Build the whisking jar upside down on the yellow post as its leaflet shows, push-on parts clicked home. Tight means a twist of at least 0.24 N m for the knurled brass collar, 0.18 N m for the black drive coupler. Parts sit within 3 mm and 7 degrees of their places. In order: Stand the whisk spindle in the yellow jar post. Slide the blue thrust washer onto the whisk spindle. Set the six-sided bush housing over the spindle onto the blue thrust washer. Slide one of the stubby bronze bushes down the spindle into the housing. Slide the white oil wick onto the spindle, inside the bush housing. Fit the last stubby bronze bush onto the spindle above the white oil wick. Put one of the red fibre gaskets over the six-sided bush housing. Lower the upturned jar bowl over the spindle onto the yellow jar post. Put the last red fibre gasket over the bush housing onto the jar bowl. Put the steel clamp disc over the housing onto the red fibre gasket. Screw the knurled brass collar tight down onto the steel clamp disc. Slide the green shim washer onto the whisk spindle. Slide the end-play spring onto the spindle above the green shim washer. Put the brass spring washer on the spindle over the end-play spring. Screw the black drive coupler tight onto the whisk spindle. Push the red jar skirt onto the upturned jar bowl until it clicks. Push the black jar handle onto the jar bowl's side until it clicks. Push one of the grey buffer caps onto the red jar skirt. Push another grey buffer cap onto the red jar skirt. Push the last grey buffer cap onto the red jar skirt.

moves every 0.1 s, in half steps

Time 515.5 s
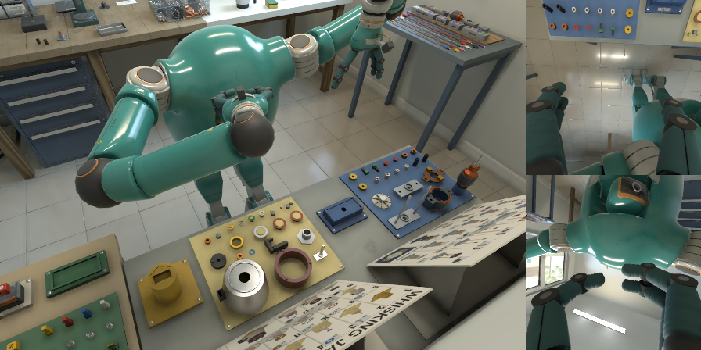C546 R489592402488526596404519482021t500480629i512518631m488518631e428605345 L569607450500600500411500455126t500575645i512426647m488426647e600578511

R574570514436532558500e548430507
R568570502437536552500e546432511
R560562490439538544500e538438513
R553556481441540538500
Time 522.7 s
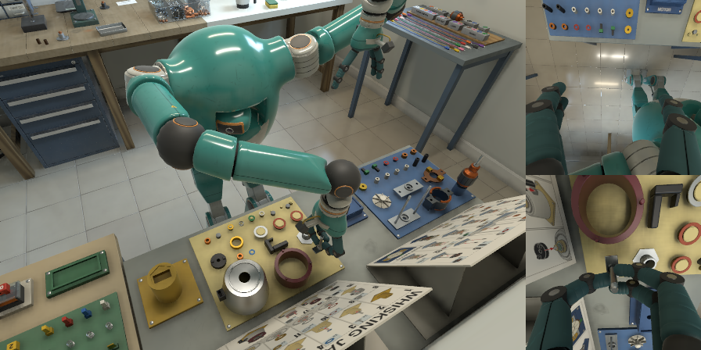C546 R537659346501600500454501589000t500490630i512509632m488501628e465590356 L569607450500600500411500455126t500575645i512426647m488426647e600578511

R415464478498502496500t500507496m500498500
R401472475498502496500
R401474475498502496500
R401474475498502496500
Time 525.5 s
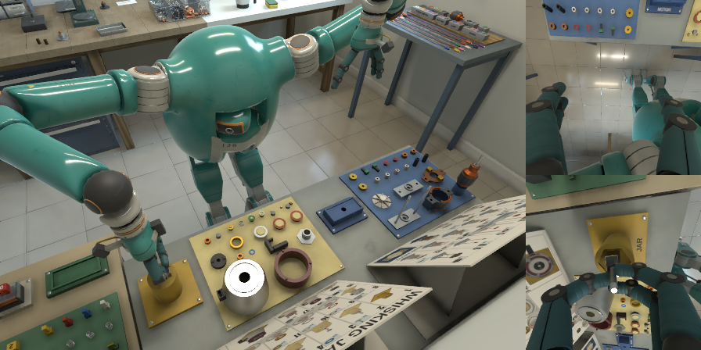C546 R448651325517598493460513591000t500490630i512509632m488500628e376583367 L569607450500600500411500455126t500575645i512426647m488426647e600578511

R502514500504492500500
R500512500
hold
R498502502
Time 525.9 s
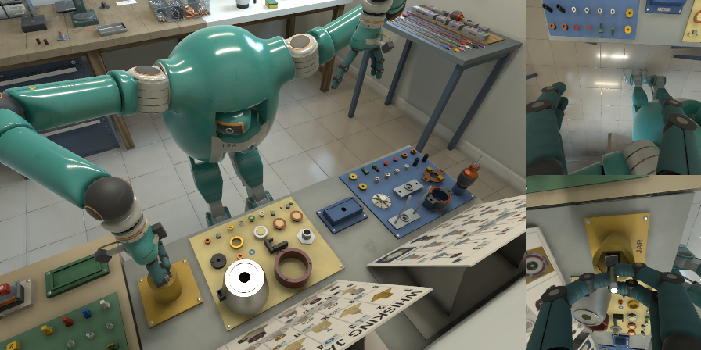C546 R449653325517598495457512590000t500490630i512509632m488500628e377584367 L569607450500600500411500455126t500575645i512426647m488426647e600578511

R496500502
R492502500
R494502500502500504500
R500502500504500508500
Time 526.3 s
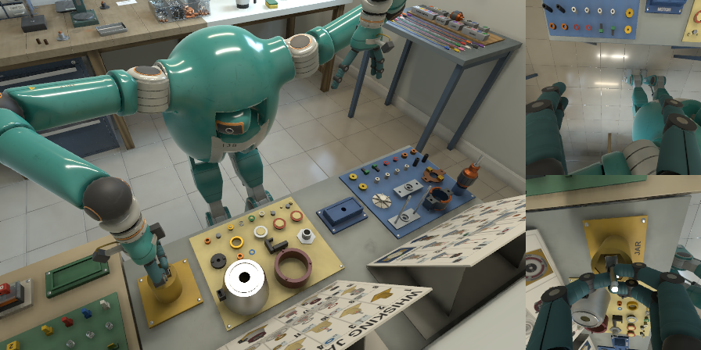C546 R447653325516599495457511590000t500490630i512509632m488500628e376584367 L569607450500600500411500455126t500575645i512426647m488426647e600578511

R502502500506502510500
R502502498506502512500
R502502498506500512500
R502504500506500512500
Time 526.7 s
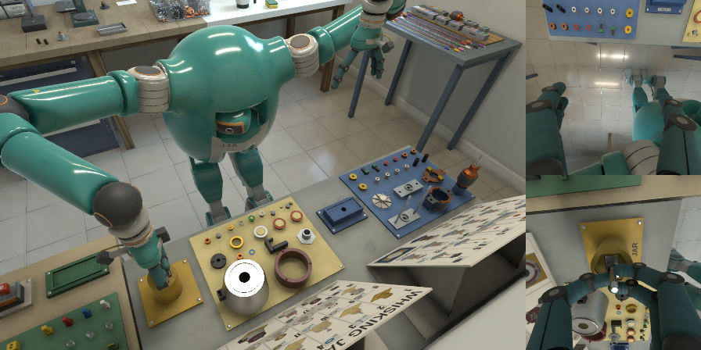C546 R448654325507600501457503590000t500490630i512509632m488500628e381584363 L569607450500600500411500455126t500575645i512426647m488426647e600578511

R502506500506500512500
R504506498504500512500e530492483
R504506500502500508500
R504506500
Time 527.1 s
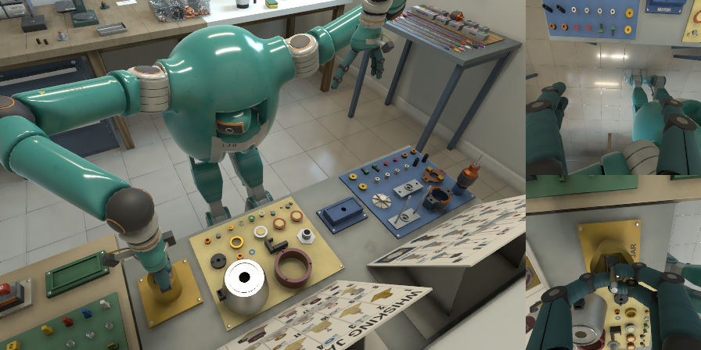C546 R449655325500600504457497590000t500490630i512509632m488500628e386583360 L569607450500600500411500455126t500575645i512426647m488426647e600578511

hold
R502504498
hold
R500500500
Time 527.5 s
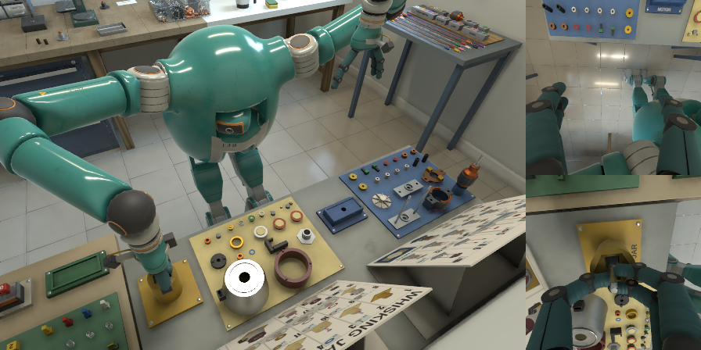C546 R449656325500600504457497590000t500490630i512509632m488500628e386583360 L569607450500600500411500455126t500575645i512426647m488426647e600578511

hold
hold
hold
Rt500503499i500494497
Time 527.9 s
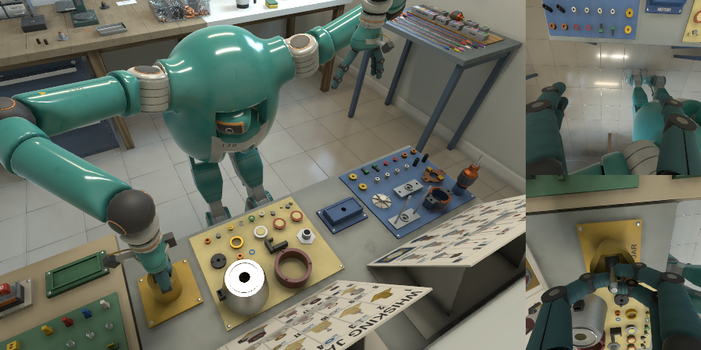C546 R449656325501600504457497590000t500490630i512509632m488500628e386583360 L569607450500600500411500455126t500575645i512426647m488426647e600578511

Rt500499500i500499500m500499500
Rt500498500i500502500m500502500
Rt500497500i500503500m500503500
Rt500496500i500505500m500505500
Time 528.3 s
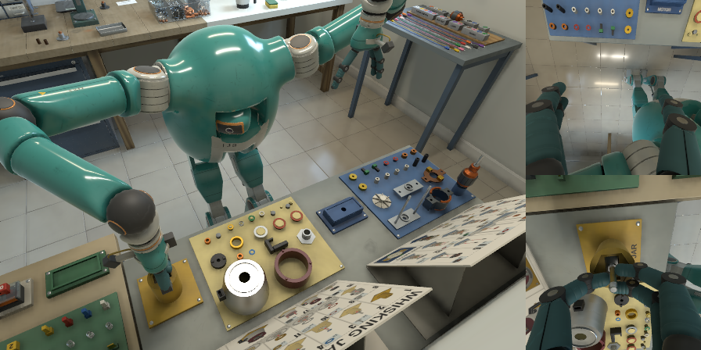C546 R449656325501600503457497590001t500488630i512510632m488501628e386583360 L569607450500600500411500455126t500575645i512426647m488426647e600578511

Rt500493500i500508500m500512501
Rt500496499i500506499m500512501
Ri500503499m500510502
hold
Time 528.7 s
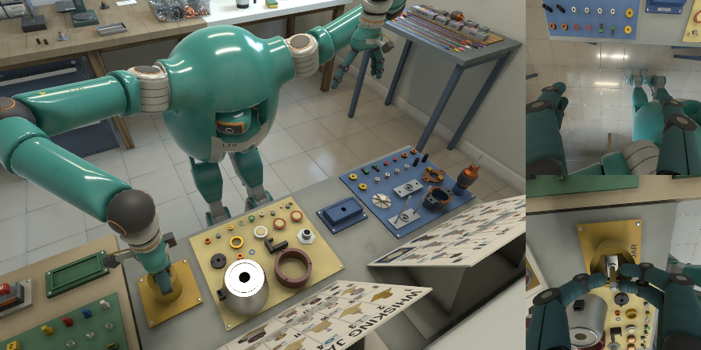C546 R449656325501600503457497590015t500483629i512516631m488514630e386583360 L569607450500600500411500455126t500575645i512426647m488426647e600578511

Rm500503501
R500488500
R500468500
R500448500t500501500i500499499m500499500
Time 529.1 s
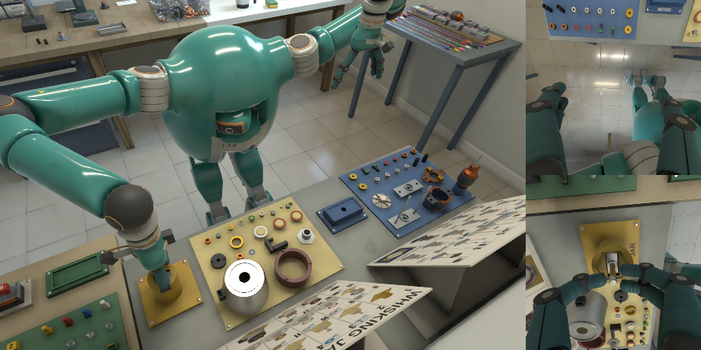C546 R449651325501600503457497590016t500483629i512516631m488516630e386582360 L569607450500600500411500455126t500575645i512426647m488426647e600578511

R502436502500502500500
R522452511500514500500
R553484527500536502500i500499500
R577510540500550502500
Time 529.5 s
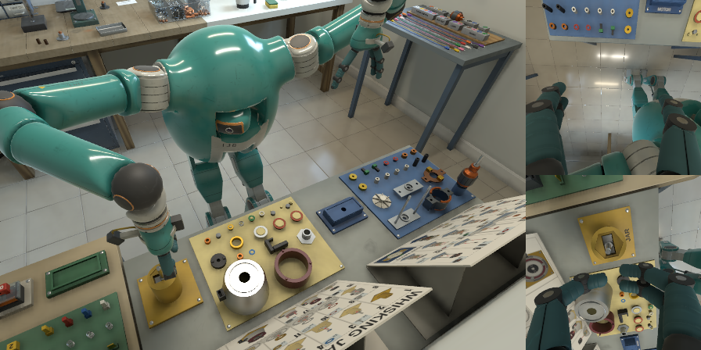C546 R454644327501600503469497595014t500484629i512515630m488515630e388580360 L569607450500600500411500455126t500575645i512426647m488426647e600578511

R585522546498556502500e555492474
R585528548498558500500e561488476
R585528546498558500500
R585528546498558500500
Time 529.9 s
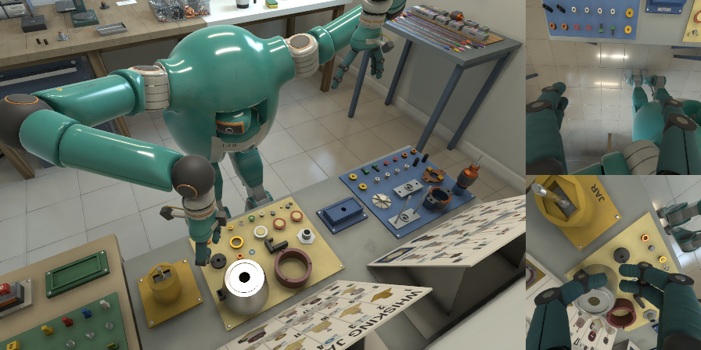C546 R475650338501600502515498599014t500484629i512515630m488515630e402578354 L569607450500600500411500455126t500575645i512426647m488426647e600578511

R587528546498558502500
R585532546498558500500
R581534544498556500500
R563540534498544500500
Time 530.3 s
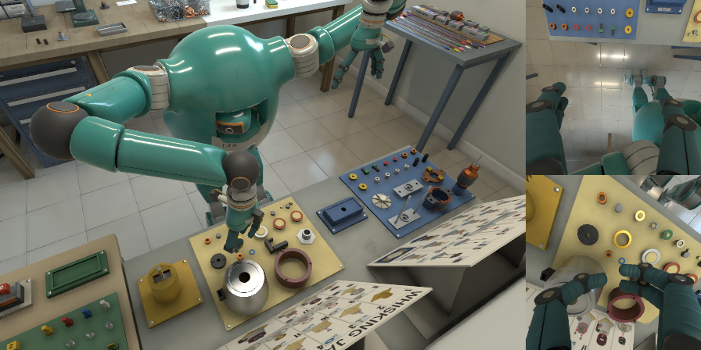C546 R493657347500600501553500585014t500484629i512515630m488515630e419579350 L569607450500600500411500455126t500575645i512426647m488426647e600578511

R537550521500526500500e548514493
R514556508e526520493
R502552502500504498500e512522494
R500536500
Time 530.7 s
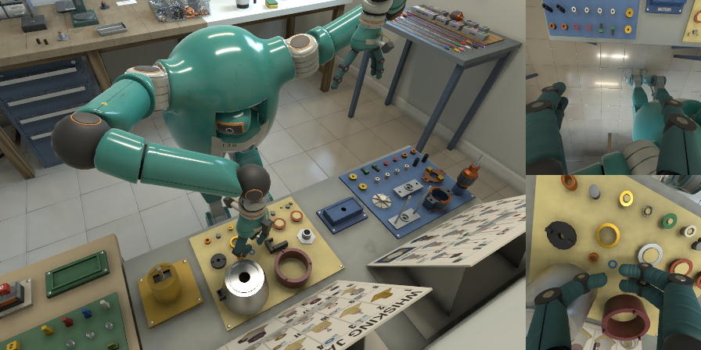C546 R496668349500600501560500580014t500484629i512515630m488515630e427583348 L569607450500600500411500455126t500575645i512426647m488426647e600578511

R500516500
hold
hold
hold
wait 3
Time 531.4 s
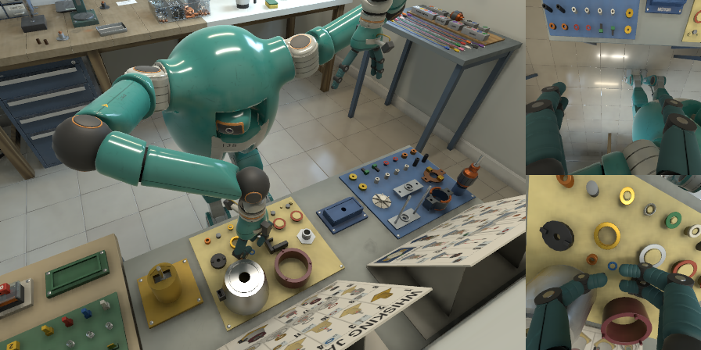C546 R496669349500600500560500580014t500484629i512515630m488515630e427584348 L569607450500600500411500455126t500575645i512426647m488426647e600578511

R498514498
R496530496
R496536498
R498530500
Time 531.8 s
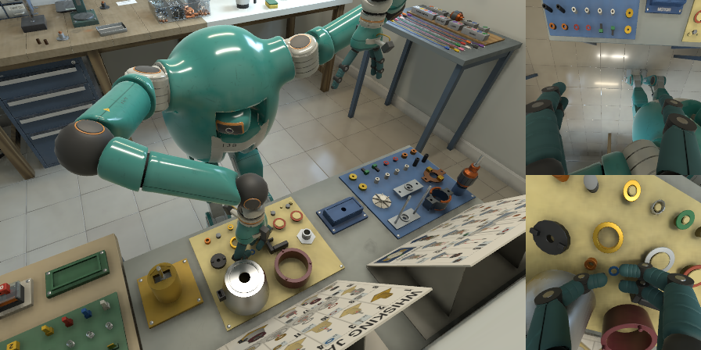C546 R496673349501600500560499580013t500484629i512515630m488514629e427586347 L569607450500600500411500455126t500575645i512426647m488426647e600578511

R498524500500502502500m500501501
hold
Rm500502503
Rm500502504
